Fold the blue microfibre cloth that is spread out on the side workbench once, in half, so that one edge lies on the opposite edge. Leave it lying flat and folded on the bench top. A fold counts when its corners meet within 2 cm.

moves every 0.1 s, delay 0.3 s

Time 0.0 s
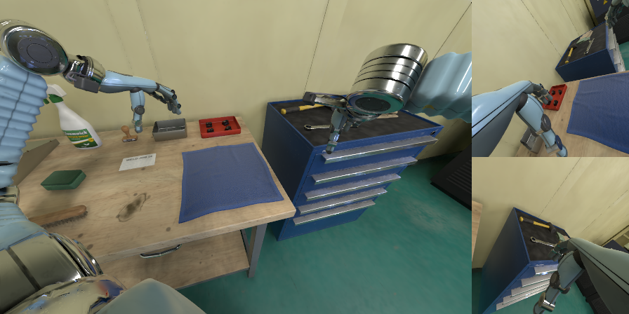C540 R569562345500600500552500585108t516523626i525655627m507655627r489656622l472656603e600512255 L444554358500600500448500415108t516477626i525345627m507345627r489344622l472344603e390560285

hold
Re497491499
Re492476496
R500499499e488469495
Re485468495 L500499499
Re482468496
Re479469497
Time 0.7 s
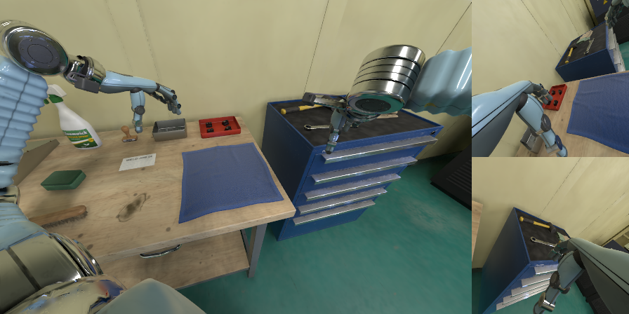C540 R569563345500600500552500585108t516523626i525655627m507655627r489656622l472656603e597504253 L444555358500600500448500415108t516477626i525345627m507345627r489344622l472344603e390560285

Re477470497
Re475472498
Rt500501500i500499500m500499500r500499500l500499501e472473498 Lt500499500i500501500m500501500r500501500l500501500
R499499499500499500500t500508502i500488500m500488500r500488500l501493503e479481498 L501500500t500492502i500512500m500512500r500512500l500507503
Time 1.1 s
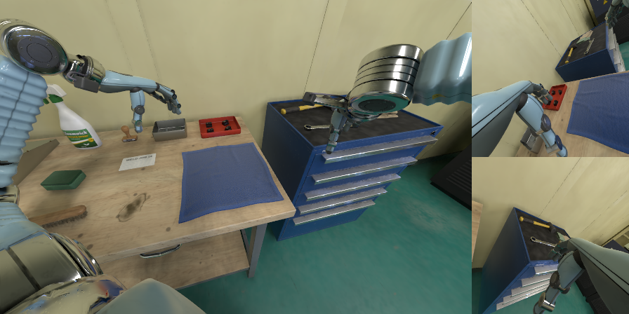C540 R569563345500600500552500585108t516523626i525655627m507655627r489656622l472656603e588490252 L444554358500600500448500415108t516477626i525345627m507345627r489344622l472344603e390560285

R498499499500496500500t500510502l500491503e493492497 L501500501500501500500t500490502l500510503
R496500498500491500500t500511500i500488500m500488500r500488500l500490501 L503500502500503500500t500489500i500512500m500512500r500512500l500514502
R494501497500487500500t500510499i500488500m500488500r500488500l500489500 L506501503500505500500t500489500i500512500m500512500r500512500l500512500
R490502496500484500500t500511499i500488500m500488500r500488500l500489500 L507502505500506500500t500489499i500512500m500512500r500512500l500511499
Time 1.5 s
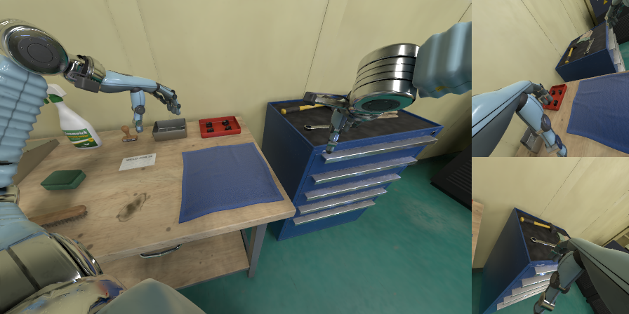C540 R569562345500600500550500587100t516529628i525646627m506646627r489646623l473649607e580482251 L444554358500600500447500415100t516471628i525354627m506354627r489354623l472351606e390560285

R487502496500482500500t500507500i500488500m500488500r500488500l500489500 L508503507500506500500t500493500i500512500m500512500r500512500l500511499
R484503495500481500500i500488500m500488500r500488500l500489499 L510504508501506500500i500512500m500512500r500512500l500511500
R481503493500482500500t500505499i500488500m500488500r500488500l500489499 L512504510501506500500t500496499i500512500m500512500r500512500l500512500
R478503492500482500500t500508500i500488500m500488500r500488500l500489500 L514505511500506500500t500492500i500512500m500512500r500512500l500512500
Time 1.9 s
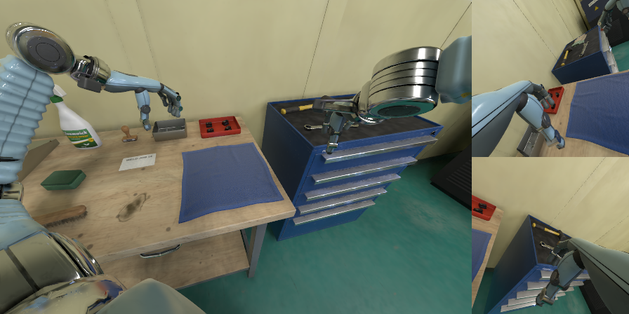C540 R564563343500600500525500597073t516541628i525630627m506630627r489631622l473633607e585483247 L447556361500600500439500420073t516459628i525370627m506370627r489369622l472369606e391559287

R475504492500482501500t500512500i500488500m500488500r500488500l500488500e503501497 L515507513500506500500t500488500i500512500m500512500r500512500l500512500
R474505492500482501500t500511500i500490500m500489500r500490500l500489500e501500499 L516508514500506499500t500489500i500510500m500511500r500510500l500505500
R473506491500482500500t500512499i500495500m500495500r500495500l500495500 L516508514500506499500t500488499i500505500m500505500r500505500l500504500
R473506491500481500500t500512499i500497500m500497500r500497500l500497500 L516509513501506500500t500488499i500503500m500503500r500503500
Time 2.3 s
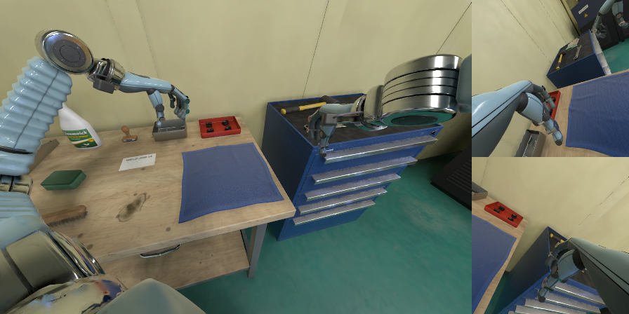C540 R555565341500600500500500600052t516548628i525617627m506617627r489617622l473621606e588484244 L453558366499600500433499426052t516452628i525383627m506383627r489383622l472383606e392557291

R474507492500481501500t500512499 L516510513501506500500t500488499
R474507492500482501500t500501500i500497500m500498500 L516510513501506499500t500499500i500502500m500502500
R473507491500482500500t500504500i500495499m500497499e479489508 L516511513501507499500t500496500i500505499m500503499
R473507491500482500500t500502500i500499500m500499500e469484511 L515512513500507500500t500498500i500501500m500501500
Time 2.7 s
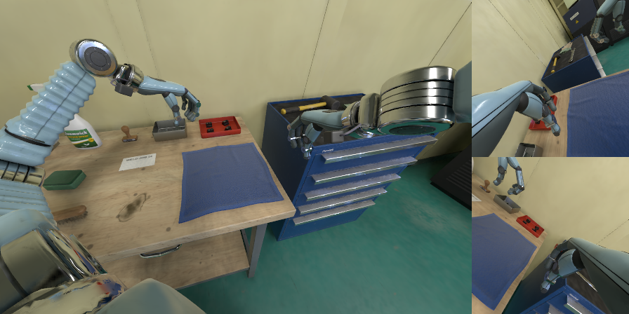C540 R543568337500600500471500596031t516563627i525611627m506611627r489611622l473614606e588484245 L460562372499600500426499433031t516437627i525389627m506389627r489389622l472386606e395555296

R473508492500482500500t500509499i500497500m500498500e467486513 L514512512500506500500t500491499i499504500m500502500
R475509492500482500500t500503499i500503500m500501500e472492514 L514513512501506500500t500497499i500498500m500499500
R475510491499482501500i500502500m500501500e478499515 L515514511501506499500i500498500m500499500
R475511491499482501500e482503515 L514515511500506499500
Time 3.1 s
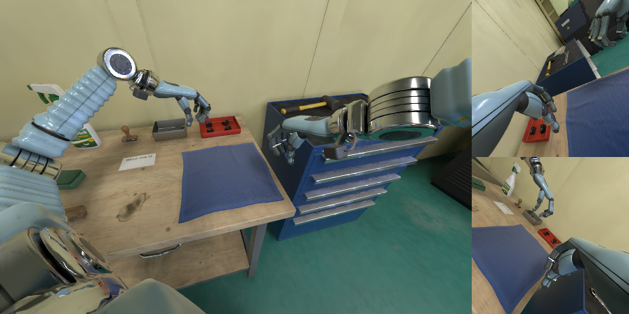C540 R531571333500600501446500584024t516567627i525608627m506609627r489611622l473614606e577479250 L467568378499600499420499441025t516433627i525392627m506391627r489389622l472386606e399554302

R475512491500482500500e485506516 L513516511500506500500
R475513492500482500500e487509517 L512516510501506500500
R476513492500482500500 L511517509501506500500
R477514493500482500500 L511518509500506500500
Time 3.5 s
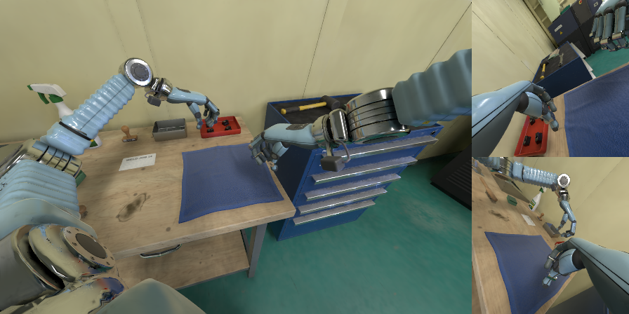C540 R520576330500600500425500566024t516568626i525609627m506610627r489611622l473614606e568480257 L473574383500600499414499449025t516432626i525391627m506390627r489389622l472386606e405557307

R477515493500482501500 L510518508500506500500
R478517493500482501500 L509519507501506500500
R479518493500482500500 L509520506501506499500
R481518494500482500500 L507519506500506499500
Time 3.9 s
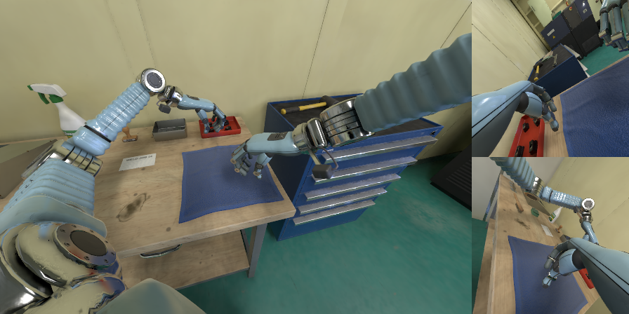C540 R508583326500600500408500539024t516568626i525609627m506610627r489611622l473614606e563485265 L478584387500600500409499458025t516432626i525390627m506390627r489389622l472386606e411561312

R484518494500482500500 L505517505500506500500
R488516495500482500500 L505515504500506501500
R491514496500482500500e492524515 L504513502500506500500
R493512498500482500500e494524513 L503510502500506500500
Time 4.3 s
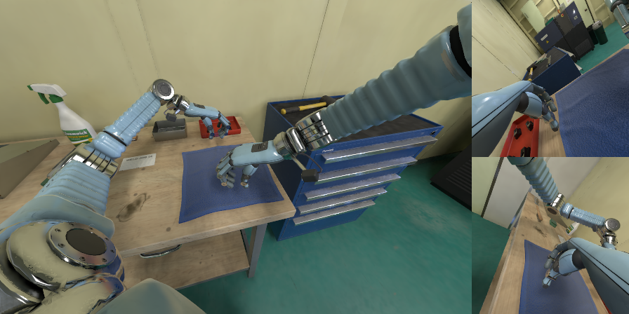C540 R501591324500600500401500515024t516568626i525609627m506610627r489611622l473614606e557494273 L481591390500600500406500466025t516432626i525390627m506390627r489389622l472386606e417565315

R495510498500483501500 L502509501500506500500
R497507498500486500500 L501506501501504500500
R498504499500491500500 L501503500500503500500
R499502500500496500500 L501501499
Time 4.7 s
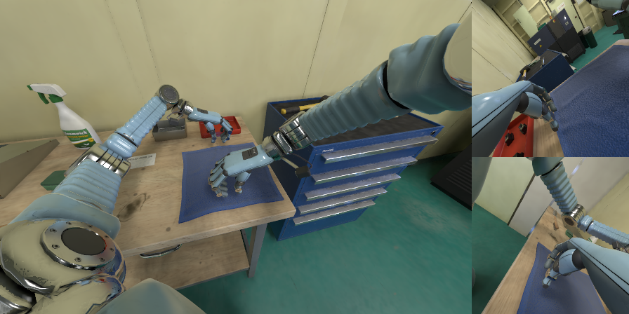C540 R497596323500600500401500487024t516568626i525609627m506610627r489611622l473614606e553504279 L482596391500600500403500475025t516432626i525390627m506390627r489389622l472386606e422567317

hold
R500500499500500500500
hold
hold
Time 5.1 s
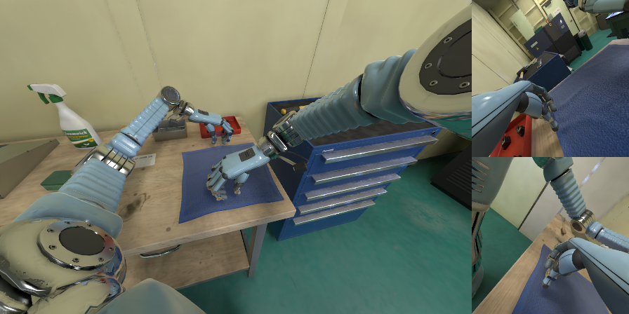C540 R497597323500600500402500478024t516568626i525609627m506610627r489611622l473614606e551508280 L482597391500600499402500478025t516432626i525390627m506390627r489389622l472386606e423567318

R500504499 L499504499
R500511498 L499511498
R500515498 L500515498
R501514499 L500514499
R501512499 L500512499
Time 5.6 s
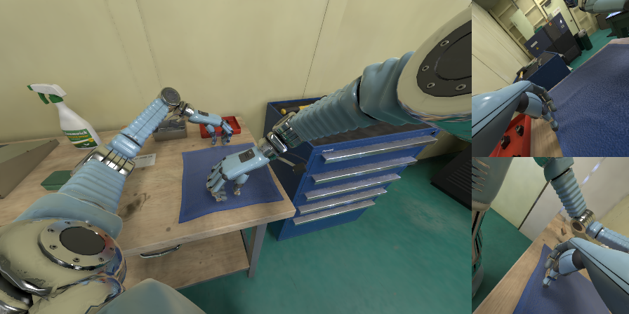C540 R496600322500600500402500478024t516568626i525609627m506610627r489611622l473614606e551509281 L482600391500600500402500478025t516432626i525390627m506390627r489389622l472386606e423568318

R500510499 L500510499
R500506499 L500506499
hold
hold
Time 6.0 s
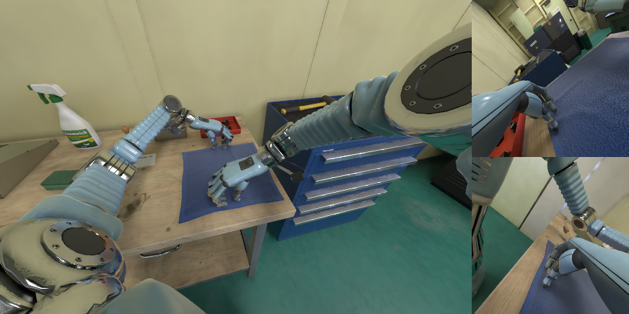C540 R496605322500600500402500478024t516568626i525609627m506609627r489611622l473614606e551513282 L482605390500600500402500478025t516432626i525391627m506391627r489389622l472386606e423571317

Ri500501501m500501501
R500502500t500501502i500496501m500496501r500495500l500495500 L500502500t500499502i500504501m500504501r500505500l500505500
Rt500504500 Lt500496500
Rt500505500i500495500m500495500r500495500l500495500 Lt500495500i500505501m500505501r500505500l500505500
R501502499t500505499i500495500m500495500r500495500l500495500 L499502499t500495499i500505500m500505500r500505500l500505500
Ri500495500m500495500r500495500l500495500 Li500505500m500505500r500505500l500505500
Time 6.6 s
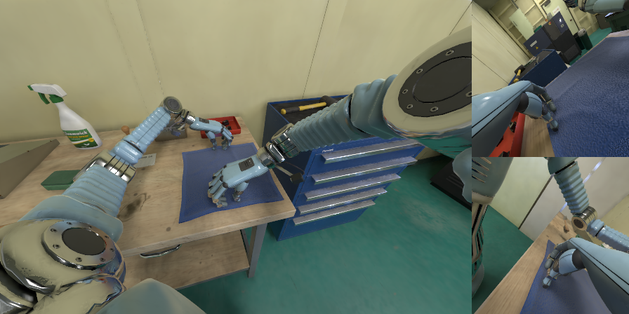C540 R496605322500600500402500478022t516569627i525608627m506608627r489609622l473611606e551513282 L482605391501600500402501478023t516431627i525392627m506392627r489391622l472389606e423571317

Ri500495500m500495500r500495500l500495500 Li500505500m500505500r500505500l500505500
Ri500495500m500495500r500495500l500495500 L500502500i500505500m500505500r500505500l500505500
Rt500503499i500495500m500495500r500495500l500495500 Lt500499500i500505500m500505500r500505500l500505500
Rt500506500i500495500m500495500r500495500l500495500 Lt500495500i500505500m500505500r500505500l500505500
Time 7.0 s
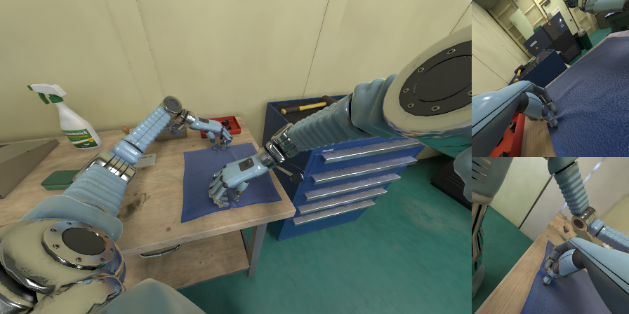C540 R496605322500600500402500478010t516575627i525602627m506602627r489602623l473605606e551513282 L482605390501600500402501478011t516425627i525398628m506398627r489398623l472395606e423571317

Ri500495500m500495500r500495500l500495500 Li500505500m500505500r500505500l500505500
Rt500498500i500495500m500499500r500495500l500495500 Lt500497499i500505500m500505500r500505500l500505500
Rt500495500i500495500r500495500l500495500 Lt500498499i500505500m500505500r500505500l500505500
Rt500495501i500494500r500496500 Li500506500m500505500r500504500
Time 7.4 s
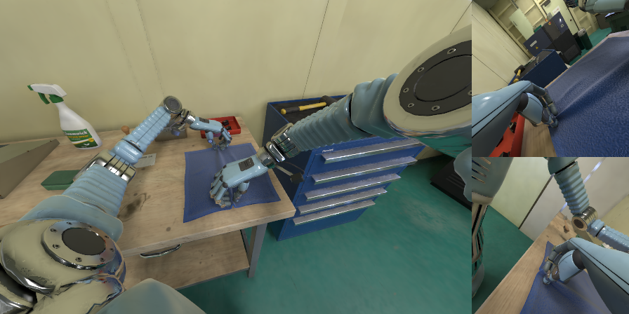C540 R496605322500600500402500478006t516575627i525597627m507599628r489596623l472599606e551513282 L482605390500600500402500478005t516424627i525403628m506403627r489404623l472401606e423571317

Rt501505498i499503500m500503500r500503500l500503500 Lt500494498i499502499m500501499
Rt501513496i499500499m500501499r500503500l500504500 Lt501488496i498505497m500502498
Rt502519492i498497497m500498498l500503500 Lt502482494i497508496m499504498
R500501500t502517493i498494497 L499501500t502481493i498510496
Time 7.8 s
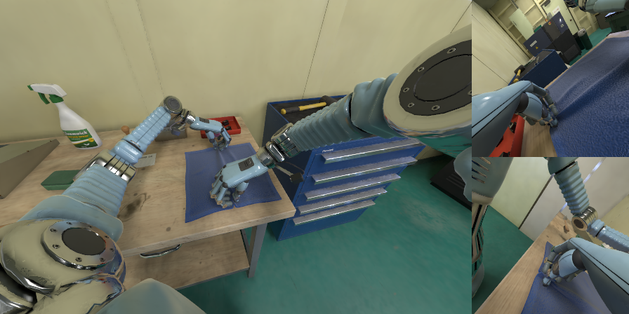C540 R496605322500600500402500478007t516571628i526592627m507598627r489591623l472594606e551513282 L482605390500600500402500478001t516425627i526407628m507407628r489409622l472406606e423571317

R500496500 L499496500
R499490499t501512496 L499490500
R497482498 L498482500m500506498
R496477497 L496477499
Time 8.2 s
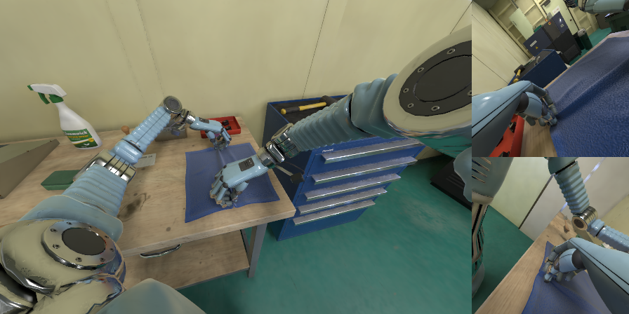C540 R497605322500600500402500478000t516581623i524596626m507598626r489594623l472597606e551512282 L482604390500600499402500478000t516421626i525406627m506406627r489410622l472407606e423570317

R495476497 L494476498
R493479497 L493478499
R495487498 L495486499
hold
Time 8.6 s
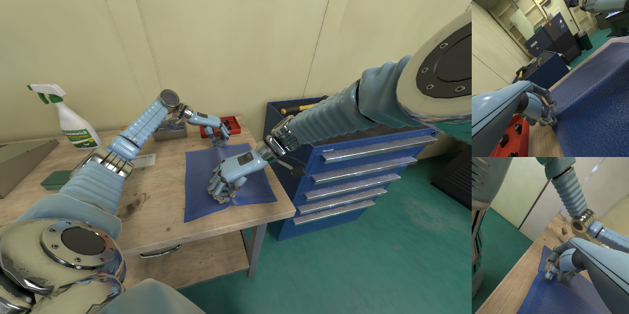C540 R495597322500600500402500478000t516581623i524596626m507598626r489594623l472597606e550506280 L481597390500600500402500478000t516421626i526406627m506406627r489410622l472407606e421567317

L501500500
hold
hold
hold
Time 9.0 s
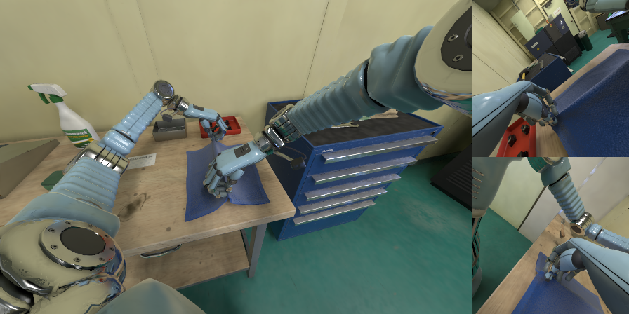C540 R493593321500600500402500478000t516581623i524596626m507598626r489594623l472597606e550503279 L479592390500600500402500478000t516421626i526406627m506406627r489410622l472407606e420565317

R496489498 L496490499
R491478497 L491479498
R486471496 L486470496
R484469495e487480490 L484468496e490481498
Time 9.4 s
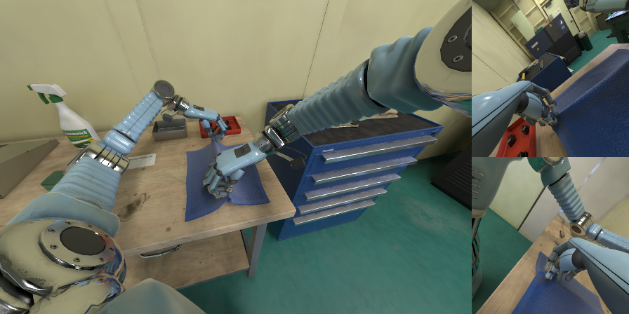C540 R493591321500600500402500478000t516582623i524596626m507598626r489594623l472597606e549502278 L478591390500600499402500478000t516421626i526406627m506406627r489410622l472407606e420564317

R484468495 L483467496
R483468495 L482467495
R484467496 L483467495
R486468496 L486468496
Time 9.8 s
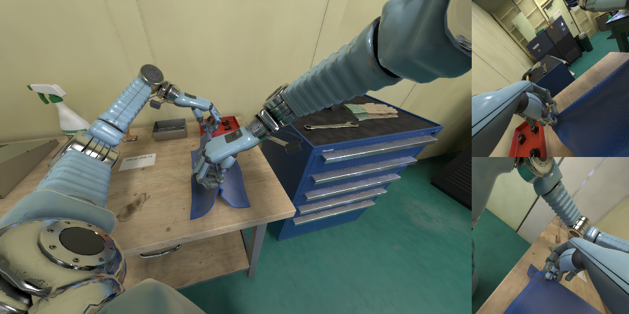C540 R486578319500600500402500478000t516581623i524596626m507598626r489594623l472597606e545493274 L472577388500600500402500478000t516421626i526406627m506406627r489410622l472407606e416557317

R493477498 L493476498
R501487499 L501486500
R508495501 L508495502
R513500502 L513500503
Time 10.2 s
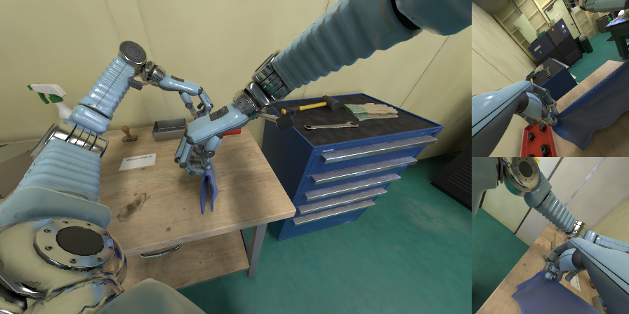C540 R481565318501600500402500478000t516582623i524596626m507598626r489594623l472597606e541487270 L466565387500600500402500478000t516421626i526406627m506406627r489410622l472407606e415550318

R521506504 L521506504
R529511506 L529511506
R532516507 L531516507
R530520506 L530519507501500500500
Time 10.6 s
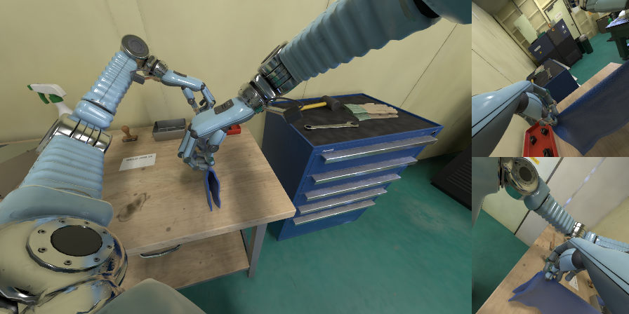C540 R486565319500600500402500478000t516582623i524596626m507598626r489594623l472597606e545487270 L472564388500600499402500478000t516421626i526406627m506406627r489410622l472407606e418550320

R527522506e512514507 L527522506
R526523505e510514507 L526523505
R525525505 L525525505
R525526505 L525525505
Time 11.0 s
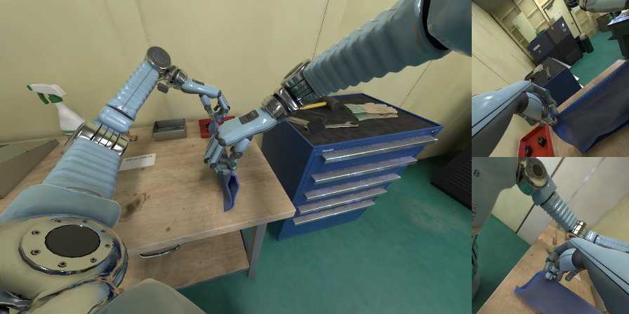C540 R501574323500600500402500478000t516582623i524596626m507598626r489594623l472597606e552493273 L486574392500600500402500478000t516421626i526406627m506406627r489410622l472407606e424555323

R524526505 L524526505
R523526505 L523526505
R523527504 L523526505
R523527504 L523526505
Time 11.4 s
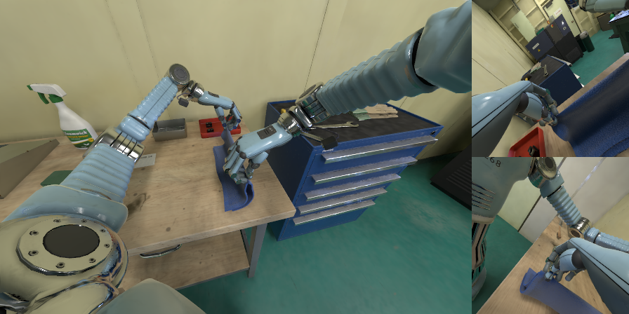C540 R510584325500600500402500478000t516582623i524596626m507598626r489594623l472597606e557501276 L495584394500600500402500478000t516421626i526406627m506406627r489410622l472407606e431561324

R522525504 L521525504
R520522504 L519522504
R516517503 L516517503
R513513502 L513512503
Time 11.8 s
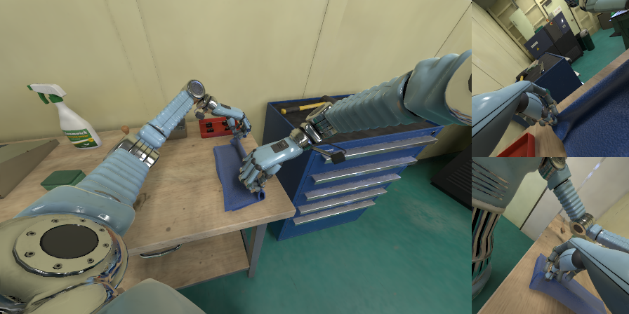C540 R520596327500600500402500478000t516581623i524596626m507598626r489594623l472597606e562511279 L505596396500600500402500478000t516421626i526406627m506406627r489410622l472407606e438566326

R509508501 L509508501
R506505501t501508499i499492498 L506505501i497510497
R504501501i500497499m500501500r500504500l500504500 L504501501t501490496i498504498m500501499r500495500l500496501
R503499500t500494504i501507501m500507501r500511500l500511500 L503499500t501502499i499492500m501491500r500486500l499489501
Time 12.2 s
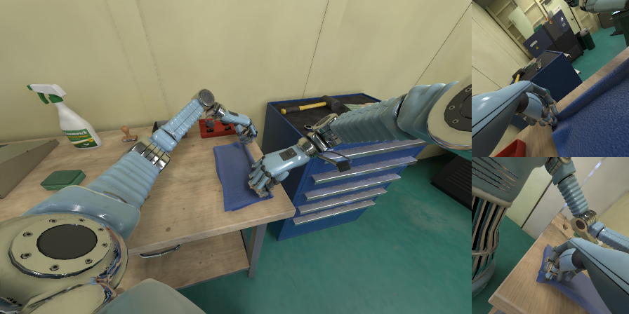C540 R526602328500600500402500478000t516582623i524596626m507598626r489594623l472597606e565518280 L511602397500600500402500478000t516421626i526406627m506406627r489410622l472407606e444568326

Rt500487503i501513501m500511501r500511500l499515500 Lt501509500i500485500m500487500l500484501
Rt500485502i500513500m500510500r500511500l500512500 Lt501510501i500484501m500485501r500484500
Rm500506500r500508500 L500499500t500509501i500488500l501490499
Ri500503500l501503500 Lt499507500i500496500m500496500l501494499
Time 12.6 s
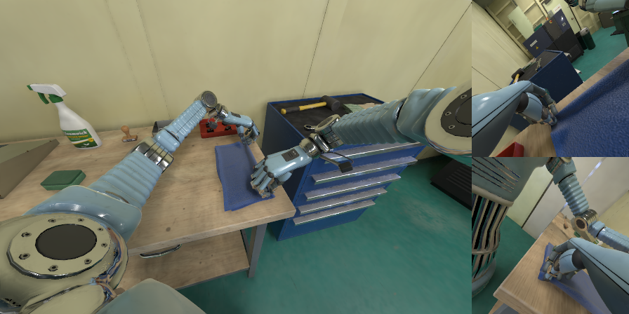C540 R527603329500600500402500478009t516578626i525602627m507604627r489603623l472607606e565518280 L513603397500600500402500478007t516422626i525399627m507398627r489399623l471397607e445568327

Rt500496499i500503500m500503500r500505500l501504500 Lt499508501i500498500m500498500r500496500l501494499
R500496500t500486500i500514500m500515500r500514500l500515500 L500496499t499515502i500488500m500487500r500486500l500485499
R500490499t500482500i500518500m500517501r500519500l500515499 L500490499t500517502i500482500m500483500r500481500l500480500
R500480498t501486499i500515500m500516500r500515500 L499480500t501513500m500484500r500485500
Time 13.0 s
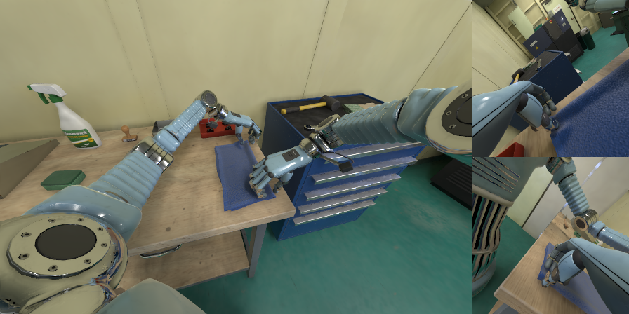C540 R527603329500600500402500478030t516565629i525612627m507612627r489612623l473615606e565518280 L513602398500600500402500478030t516435627i525388627m506389627r489388623l473385607e445568327

R499471497r500508499l500507500 L498471501t501507498r500492499l500493499
R497465495t500496500l500505500 L496464502
R496462493e497470489 L494462503
R494462491e495470489 L491462505
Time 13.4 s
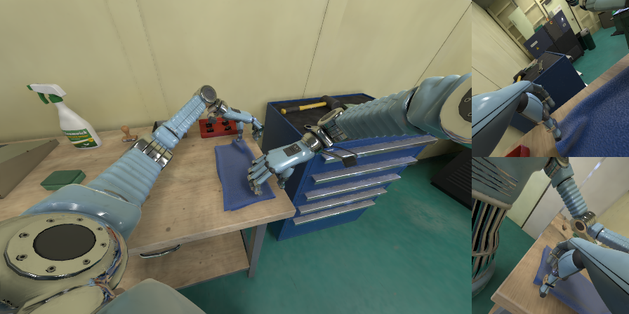C540 R527593328500600500402500478063t516549628i525629627m507629627r489630623l472631606e566512278 L512593398500600500402500478064t516451628i525371627m506371627r489370622l472367606e444565328

R493463489e495470487 L490463506l500499500
R495471490 L491470505
R497480493 L493480503
R498490496 L497490503
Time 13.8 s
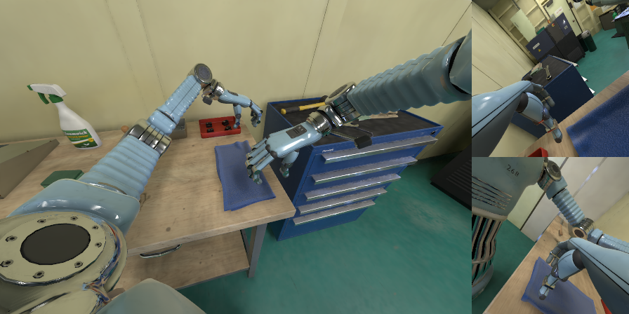C540 R525578325500600500402500478065t516548628i525629627m507630627r489631622l472633606e564498273 L509578400500600500402500478065t516452628i525371627m506371627r489370622l472367606e445555331

L499497501
hold
hold
R496501499500500499500t500503500i500496500m500496500r500496500l500496500
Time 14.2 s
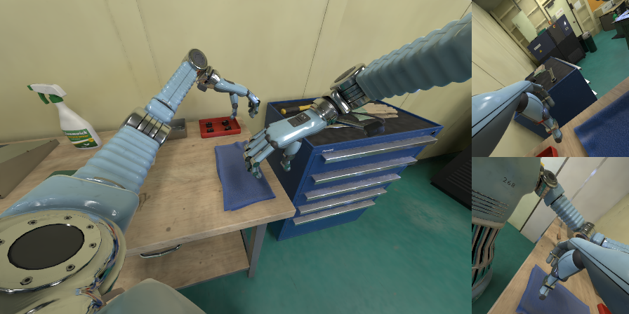C540 R524573323500600500402500478065t516548628i525629627m507630627r489631622l472633606e564494271 L507573401500600500402500478065t516452628i525371627m506371627r489370622l472366606e446551332

R492503498501500497500t500512499i500488500m500488500r500488500l500488500
R485506496501500496500i500488500m500488500r500488500l500488500
R478509495501500496500t500512499i500488500m500488500r500488500l500488500
R473513494501500496500t500507499i500495500r500494500l500495500
R471515494501500497500t500504500i500497500m500498500r500494500l500494500
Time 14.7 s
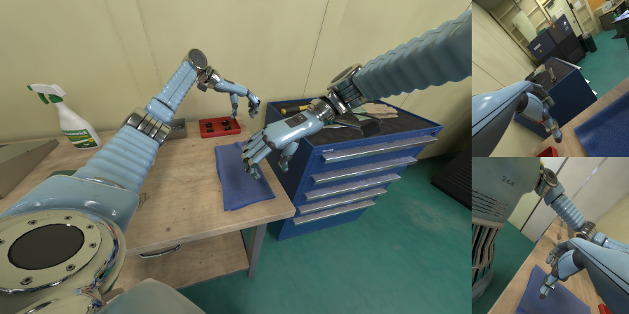C540 R520574322504600500402504478046t516557627i525620627m507620627r489621622l472623606e561493271 L507573401500600500402500478065t516452628i525371627m506371627r489370622l472366606e446551331

R471517493501500497500t500504499i500496500m500496500r500496500l500496500
R472519494501500497500t500503500i500498500m500499500r500496500
R473521494501500497500t500509499i499494499m500497500
R475523494501500497500t500502500i500498500m500499500
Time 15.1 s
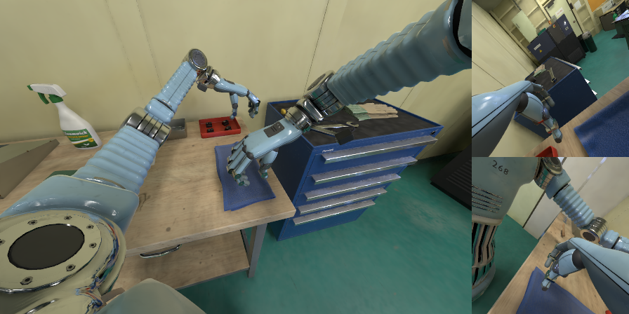C540 R510580320509600501403509478034t516564627i525614627m507615627r489614622l472616606e553492272 L507573401500600500402500478065t516452628i525371627m506371627r489370622l472366606e446551331

R479523495501500496500t500508499i500494500m500496500
R483522496502500496500t500498500i501500500m500498500e495511507
R487521497502500497500i500501500e503513507
R491519497501500498500e502513507
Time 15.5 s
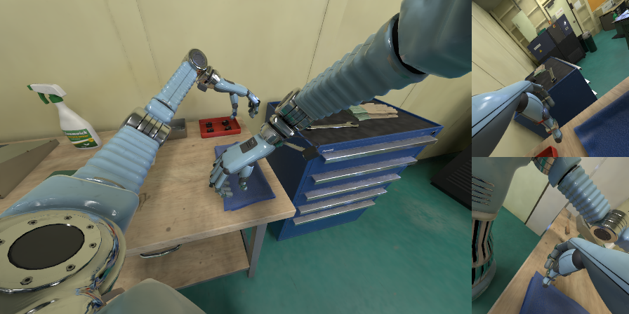C540 R498590318514599502403515478024t516570626i524609627m507612627r489611622l472614606e545495275 L507573401500600500402500478065t516452628i525371627m506371627r489370622l472366606e446551331

R493517498e500512506
R495514499e502511505
R497512499e502509504
R499509499e502507503
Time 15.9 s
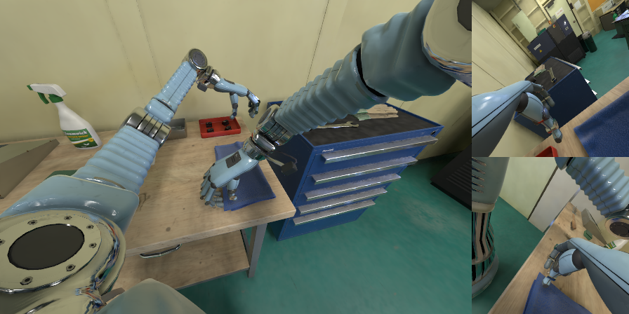C540 R493599317519598504404520479024t516569626i525610627m507610627r489611622l472614606e545500277 L507573401500600500402500478065t516452628i525371627m506371627r489370622l472366606e446551331

R500506499e502505502
R500504499e502503501
hold
hold
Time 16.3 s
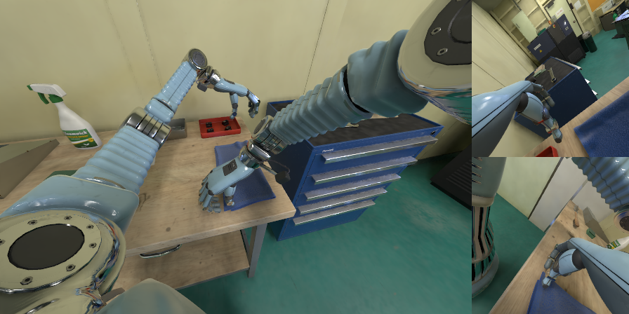C540 R492604317519598504404520479025t516568626i525610627m507610627r489611622l472614606e546503279 L507573401500600500402500478065t516452628i525371627m506371627r489370622l472366606e446551332

hold
R503500501
R505500501e498498499
R506500501e496497499
R506500501
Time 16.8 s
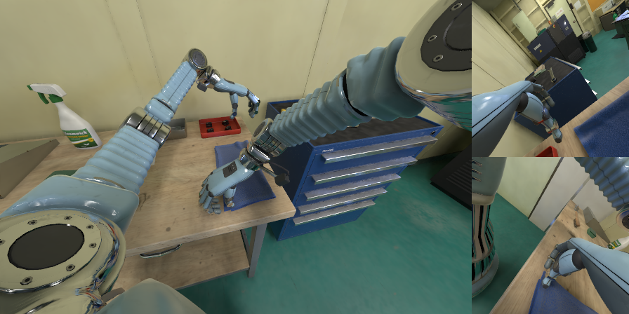C540 R492605316519598504404520479025t516568626i525610627m507610627r489611622l472614606e546504279 L507573401500600500402500478065t516452628i525371627m506371627r489370622l472366606e446551331

R506500502
R507500502
R506500501
R504500501
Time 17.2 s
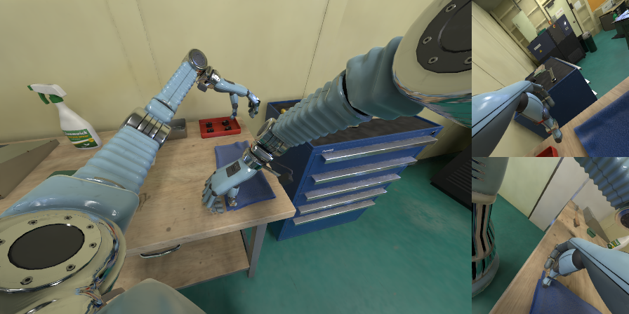C540 R495605318519598504404519479025t516568626i525610627m507610627r489611622l472614606e546504279 L507573401500600500402500478065t516452628i525371627m506371627r489370622l472366606e446551332

R503500501
R503500500
hold
hold
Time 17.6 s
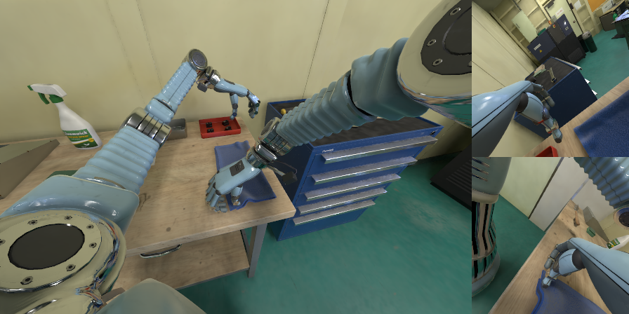C540 R497605318519598504404519479025t516568626i525610627m507610627r489611622l472614606e547504279 L507573401500600500402500478065t516452628i525371627m506371627r489370622l472366606e446551332

hold
R500500500500500501500i501500501
R500500500500500502500
R497500499500500502500
R495500497
